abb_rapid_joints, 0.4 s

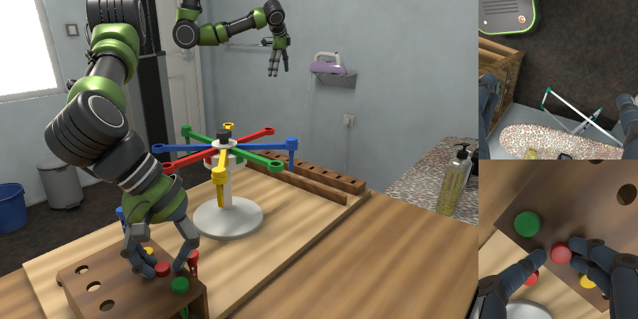R joints 60 26 48 40 -75 82, 400 -640 108, -2 -1 -100, -89 -45 3, 24, tips 0 -22 146, 12 20 147, -12 20 147. L joints 21 -19 126 -33 -85 -125, 330 382 260, 0 0 -100, 17 99 0, 126, tips 0 75 145, 12 -74 147, -12 -74 147. Torso joints 842. Base. Camera 655 -944 449, -34 85 -41, 93 36 -3
T_ROB_R: MoveAbsJ [59.8,26.2,47.7,40.0,-75.2,82.4], vmax, fine, tool0;
T_ROB_R: g_MoveTo 24.5;
T_ROB_R: Set_thumb [0.0,-21.6,145.8];
T_ROB_R: Set_index [11.5,20.0,147.0];
T_ROB_R: Set_middle [-11.5,20.0,146.6];
T_ROB_L: MoveAbsJ [21.3,-18.7,126.2,-33.4,-85.1,-124.7], vmax, fine, tool0;
T_ROB_L: g_MoveTo 126.1;
T_ROB_L: Set_thumb [0.0,75.2,145.4];
T_ROB_L: Set_index [11.5,-74.1,146.5];
T_ROB_L: Set_middle [-11.5,-74.1,146.5];
Set_torso [841.7];
Set_base [0.0,0.0,0.0];

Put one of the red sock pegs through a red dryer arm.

T_ROB_R: MoveAbsJ [59.7,26.3,47.4,39.6,-75.0,82.6], vmax, fine, tool0;
T_ROB_R: g_MoveTo 2.3;
T_ROB_R: Set_thumb [0.0,-11.4,142.2];
T_ROB_R: Set_index [11.5,12.3,144.7];
T_ROB_R: Set_middle [-11.5,12.6,144.3];
T_ROB_L: MoveAbsJ [21.3,-18.8,126.4,-33.4,-85.1,-124.7], vmax, fine, tool0;
Set_base [0.1,-0.2,0.0];
